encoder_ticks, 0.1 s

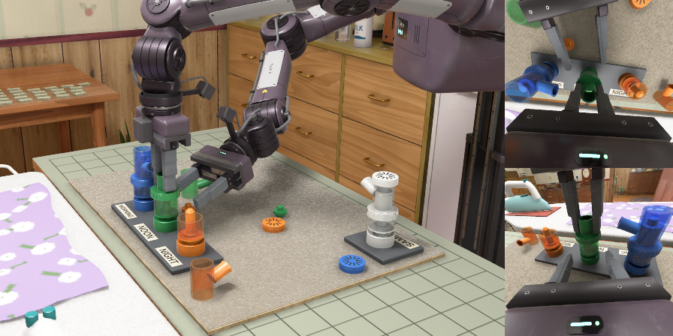R joints 67 5 -108 73 15 -30 -99, 611 210 923, 73 62 -30, 65 -76 0, 58. L joints 103 16 -126 46 -74 31 144, 649 240 965, 0 0 -100, -41 91 0, 25. Torso joints 745. Base. Camera 670 1282 1371, -15 -93 -35, -99 16 1
2816,2106,821,2875,2215,1703,925,58,3216,2233,611,2572,1206,2403,3690,25,745,0,0,2048

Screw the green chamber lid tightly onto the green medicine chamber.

2817,2107,821,2879,2216,1701,924,58,3221,2237,614,2578,1203,2401,3689,19,745,0,0,2048
